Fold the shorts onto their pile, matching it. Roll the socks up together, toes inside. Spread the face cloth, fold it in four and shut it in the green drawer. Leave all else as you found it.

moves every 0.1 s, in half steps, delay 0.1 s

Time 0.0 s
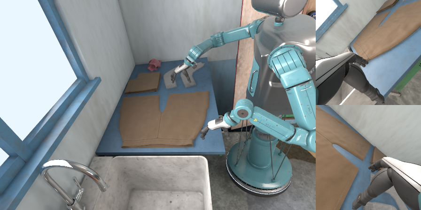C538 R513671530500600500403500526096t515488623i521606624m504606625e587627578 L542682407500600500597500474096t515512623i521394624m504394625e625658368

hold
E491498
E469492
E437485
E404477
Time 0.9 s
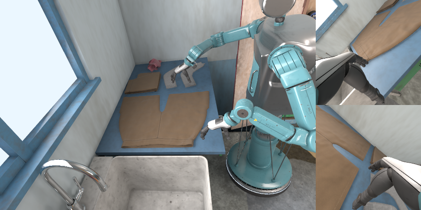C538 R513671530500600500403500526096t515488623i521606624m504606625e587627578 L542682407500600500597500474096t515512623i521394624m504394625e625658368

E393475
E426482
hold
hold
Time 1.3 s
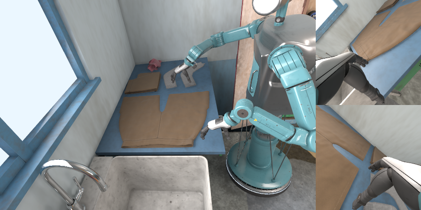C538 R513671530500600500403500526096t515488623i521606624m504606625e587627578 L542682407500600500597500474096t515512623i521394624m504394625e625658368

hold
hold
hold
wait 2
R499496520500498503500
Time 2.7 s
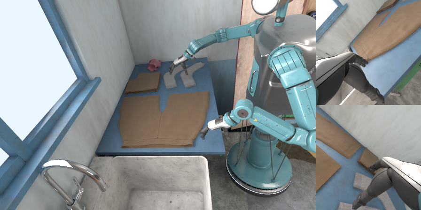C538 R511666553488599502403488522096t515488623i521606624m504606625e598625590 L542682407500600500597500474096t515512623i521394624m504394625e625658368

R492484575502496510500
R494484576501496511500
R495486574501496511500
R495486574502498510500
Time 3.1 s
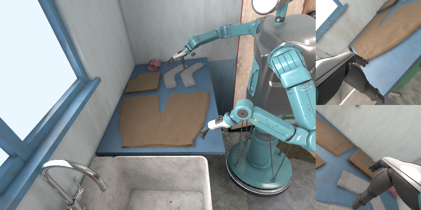C538 R509663569481598503404480518096t515488623i521606624m504606625e606622597 L542682407500600500597500474096t515512623i521394624m504394625e625658368

R495484571502498510500
R493484570502496510500
R495486569502496510500
R494488563502496510500
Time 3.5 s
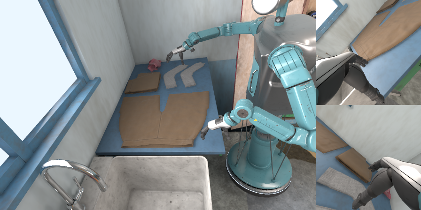C538 R508659584474596504405473515096t515488623i521606624m504606625e613620601 L542682407500600500597500474096t515512623i521394624m504394625e625658368

R495488559502498510500
R496488554501498508500
R497490547502498507500
R497494529e506490505
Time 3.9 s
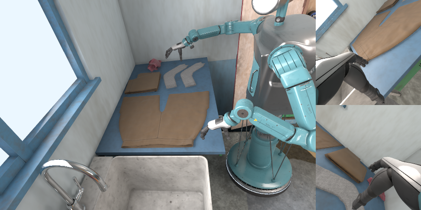C538 R507657597467594504406467513096t515488623i521606624m504606625e617619603 L542682407500600500597500474096t515512623i521394624m504394625e625658368

hold
R502498501499500502500
hold
hold
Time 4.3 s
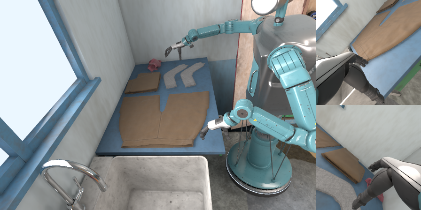C538 R506656599466594504407466512096t515488623i521606624m504606625e617618604 L542682407500600500597500474096t515512623i521394624m504394625e625658368

R504494498500502497500t500502501i500498501m500497500 L486480507t500498501i500502501m500503500
R505490497500502494500t500508501i500492501m500492500 L470462514500502500500t500492501i500508501m500508500
R505486497500502494500t500511501i500489501m500488500 L461452519t500489501i500511501m500512500
R504488495498504493500t500512500i500487500m500488500 L457450524500502500500t500488500i500513500m500512500
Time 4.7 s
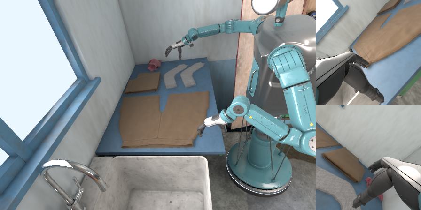C538 R507655599468595505406468513093t515493624i521600626m504601625e617617604 L538677409500600500596500473093t515507624i521400626m504399625e619658367

R501486496498504493500t500512500i500489500m500488500 L453448528500502500500t500488500i500511500m500512500
R501486496498504493500t500512500i500489500m500488500 L452448530500502500500t500488500i500511500m500512500
R503486497499504492500t500505500i500497500m500498500 L452448533500502500500t500494500i500503500m500502500
R503486497499504492500t501518499i500489499m500495499 L451448537500502500500t501482499i500511499m500505499
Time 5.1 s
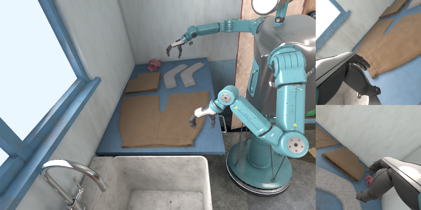C538 R507652598473596504405473517064t515507624i521586626m504586625e616615604 L528666415500600500596500472064t515493624i521414626m504414625e598655365

R501486496499504492500t500504500i500497500m500496500 L450450541500504500500t500497500i500503500m500504500
R501486496498504493500t500511500i500492500m500494500 L449454546t500489500i500508500m500506500
R501486496498504493500t499496500i500501500m500497500 L449460549502502501500t499505500i500499500m500503500
R504488495499506492500i500501500m500499500 L449464549502502501500i500499500m500501500
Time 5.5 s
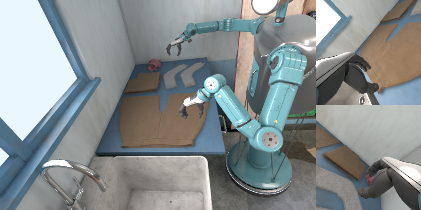C538 R508649598479598504404478520049t515517624i521579625m504582625e613614603 L517655424501600499595499470049t516483624i521421625m504418625e578650370

R504490495499506492500 L452470551502504501500
R501490496498504493500t500497500 L452476554
R501490496498502493500 L453480560502504501500
R503490497498502493500 L455482564
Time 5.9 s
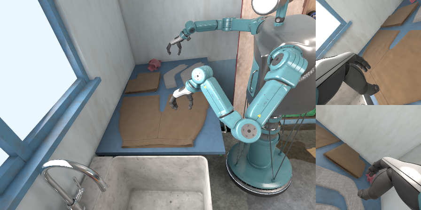C538 R509647596485599504404484523054t515512624i521581625m504582625e611612602 L506649436501600500595499468055t515488624i521419625m504418625e564647381

R503490497498504493500 L456482565499504502500
R501492496498504493500 L458484569499504502500
R501492496498504493500 L461486572502504501500
R501492496498504493500 L462486573
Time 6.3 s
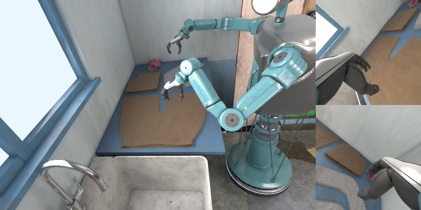C538 R509645596490599502404490526055t515512624i521581625m504582625e609610601 L497646450501600499594499465055t515489624i521419625m504418625e553643394

R500494497500502494500 L464488574502502501500
R501496498500502494500 L466490575502504501500
R501496496498502493500 L468492575
R501494496498504493500 L471492572499502502500
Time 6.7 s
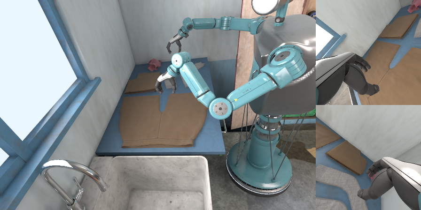C538 R510644595495600502404494528055t515512624i521581625m504582625e607609600 L489644467501600500593499463055t515489624i521419625m504418625e547638408

R500494497 L475494570499504502500
R501498498498502496500 L476496569
R501498498498502496500 L479498566502502501500
R500498497498502496500 L481498557502502501500e492468535
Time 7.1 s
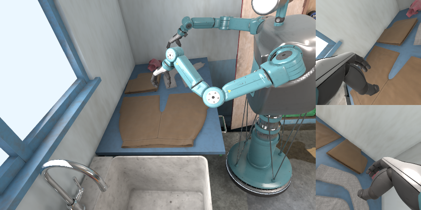C538 R510643594498600500405498530055t515512624i521581625m504582625e605608599 L484642482501600499592499461055t515489624i521419625m504418625e543632422

R500498497500502497500 L489500532e493476512
L495500509
hold
R500500500
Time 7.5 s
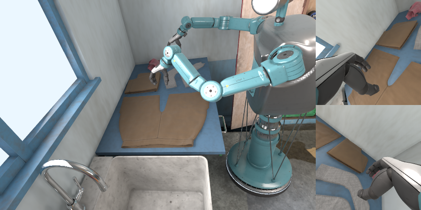C538 R510642594500600500405500531055t515512624i521581625m504582625e604608599 L481643488500600500592500461055t515489624i521419625m504418625e542628427

R500502500
R500512500e497520500 L500510500e502516504
R499526502e493548499 L500526500e501536508
R499544502e491570498 L499544502e499554510
R497554500e491576498 L499554502e498562509
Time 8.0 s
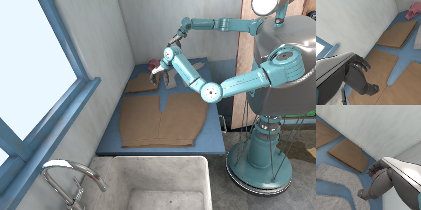C538 R510645594500600500405500531055t515512624i521581625m504582625e603613598 L482645488500600500592500461055t515489624i521419625m504418625e542632427

R498550499e490572499 L500550500e496560507
R500542500500500497500e492562501 L500544500e494554508
R500538500e490556502 L498536499e492550506
R500540500500500500500e493560502 L500538500e492550506
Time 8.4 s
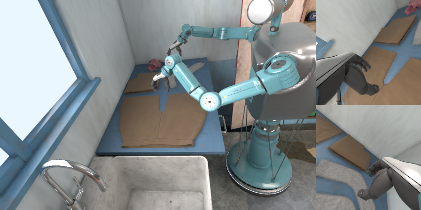C538 R510656594501600500405501531055t515512624i521581625m504582625e602628598 L481656488500600500592500461055t515489624i521419625m504418625e541645429

R500540500e493560502 L500538500e492550506
R500536500e493558502 L500538500e492550509
R500534500e492560501 L502534501e492550509
R500524500e489558501 L503526500e490546512
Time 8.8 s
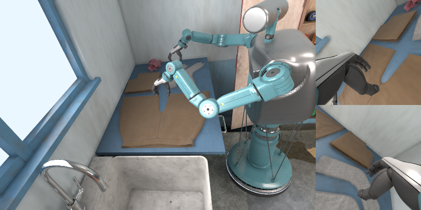C538 R510665594501600500405501531055t515512624i521581625m504582625e600641599 L481664488500600500592500461055t515489624i521419625m504418625e540656430

R503510500e491542498 Le493530512
R503500500502500501500e495520496 L500500500
hold
hold
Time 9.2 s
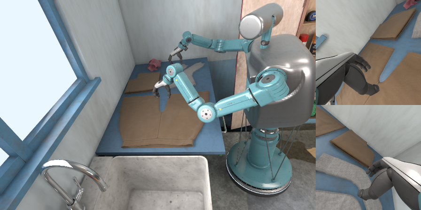C538 R510667594500600500405500531055t515512624i521581625m504582625e598650598 L481667488500600500592500461055t515489624i521419625m504418625e539662432

L500504500
hold
B505501507
B514504521
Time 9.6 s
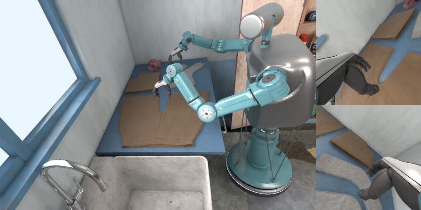C538 R510667594500600500405500531055t515512624i521581625m504582625e598650598 L481667488500600500592500461055t515489624i521419625m504418625e539662432

B525508537
B535512550
B542515560
R499500499 B545516565
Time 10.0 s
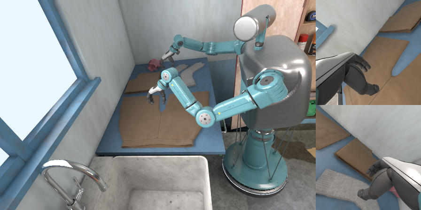C538 R488667579500600500402500521055t515512624i521581625m504582625e575650592 L470667470500600500596500471055t515489624i521419625m504418625e533662421

B544516566
B541515561
B535512552
B526509539
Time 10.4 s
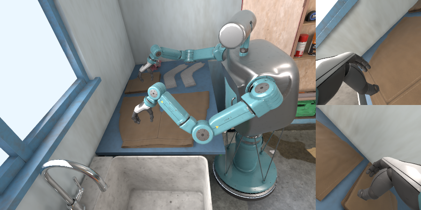C538 R449668543500600500400500501055t515512624i521581625m504582625e532650574 L453668433500600500600500490055t515489624i521419625m504418625e525662397

B516505524
hold
hold
hold
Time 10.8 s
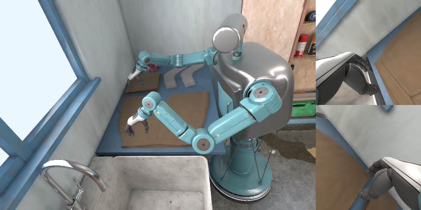C538 R435668526500600501400500493055t515512624i521581625m504582625e515649564 L449668417500600500600500498055t515489624i521419625m504418625e523662387

hold
hold
hold
hold
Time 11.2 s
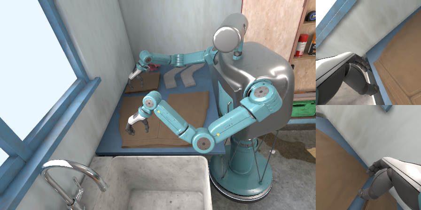C538 R436667527500600500400500493055t515512624i521581625m504582625e516650564 L449667418500600500600500498055t515489624i521419625m504418625e523662388

E504500
E524498
E554494
E582491
E592490
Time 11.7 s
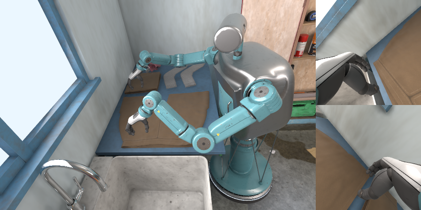C538 R436667527500600500400500493055t515512624i521581625m504582625e516650564 L449667418500600500600500498055t515489624i521419625m504418625e523662388

E580491
E550494
hold
hold
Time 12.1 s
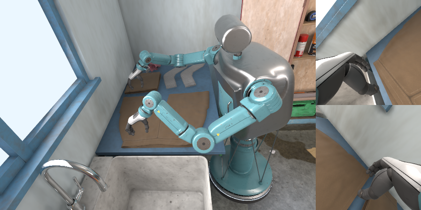C538 R436667527500600500400500493055t515512624i521581625m504582625e516650564 L449667418500600500600500498055t515489624i521419625m504418625e523662388

hold
hold
hold
hold
R478510506500502500500 L480510504500502500500e496490498
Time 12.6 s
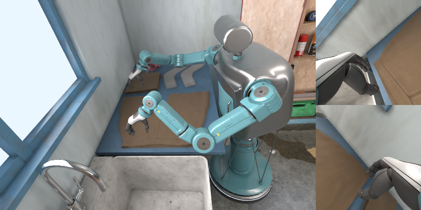C538 R436667527500600500400500493055t515512624i521581625m504582625e516650564 L449667418500600500600500498055t515489624i521419625m504418625e523662388

R454520513500504500500 L458520511500504500500e490476496
R442526517500506500500 L446526513500506502500e486468494
R440528517500508502500 L446528511500506502500e486470504
R442530517500508502500 L448528511500506502500e486476518
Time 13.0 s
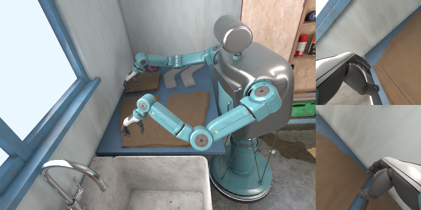C538 R426672530500600500400500497055t515512624i521581625m504582625e513649560 L440672420500600500600500495055t515489624i521419625m504418625e521658387

R444530517500508502500 L448530513502506502500
R450532515500508502500 L454534511502508502500
R456532511500508504500 L462532509500508504500
R468534507500506502500 L472532505500506504500
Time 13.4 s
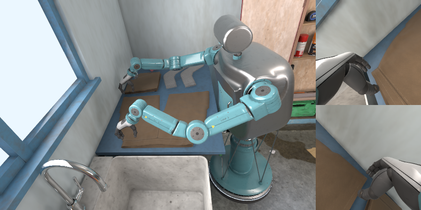C538 R415678533499600500400499503055t515512624i521581625m504582625e508647552 L430679423499600500599501490055t515489624i521419625m504418625e518653392

R480532504502506502500 L480532504500504502500
R486532502 L486532502
R490532502 L490530502
R494528502 L492530500
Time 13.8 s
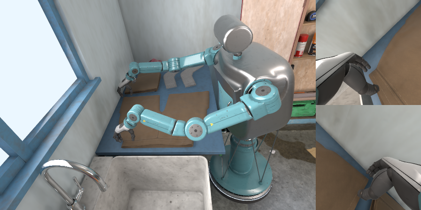C538 R411686534499600500400499506055t515512624i521581625m504582625e506648547 L426685423498600500599502487055t515489624i521419625m504418625e518652396

R496526502 L494528500
R496524500 L498524500
R498522500 L500522500
R500512498
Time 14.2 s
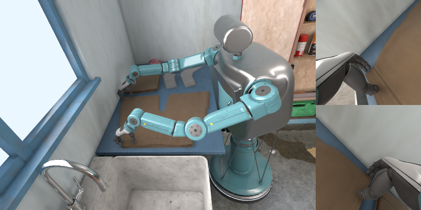C538 R410691535498600500400498506055t515512624i521581625m504582625e506649545 L425691423498600500599502487055t515489624i521419625m504418625e518653397

R500504500 L500504502
hold
hold
R500502500 L500504500
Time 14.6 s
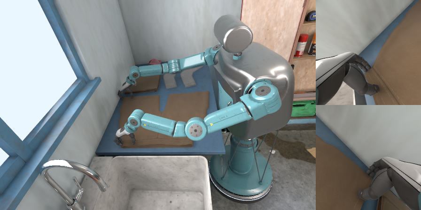C538 R410692535498600500400498506055t515512624i521581625m504582625e506650545 L425692424498600500599502487055t515489624i521419625m504418625e518653398

R500506500 L500506500
R500508500 L500508500
R500506500 L500506500
R500506500 L500506500
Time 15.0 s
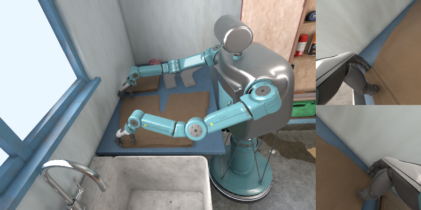C538 R410693534498600500400498506055t515512624i521581625m504582625e506650545 L425693424498600500599502487055t515489624i521419625m504418625e518654398

hold
Lt501500501
hold
Rt500503500i500497500m500497500 Lt501496500i500503500m500502500
Rt500505500i500495500m500495500 Lt500495500i500505500m500505500
hold
Rt500505500i500495500m500495500 Lt500495500i500505500m500505500
